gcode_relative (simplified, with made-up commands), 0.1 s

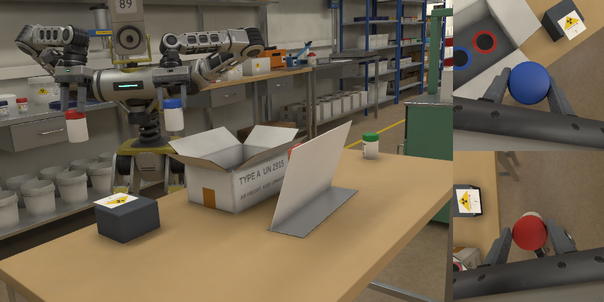R 499 -34 299, 24 -9 -97, -36 -93 0, 56. L 409 244 278, 49 8 -87, 16 -99 0, 56. Base. Camera 1682 590 455, -96 -14 -24, -13 99 -7

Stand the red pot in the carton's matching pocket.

T1 G91 G1 X0.0 Y0.0 Z0.0 A0.0 B0.0 C0.0 S45.8
T2 G91 G1 X0.0 Y0.0 Z0.0 A0.0 B0.0 C0.0 S46.0
M100 (base) 5.6 0.5 1.9
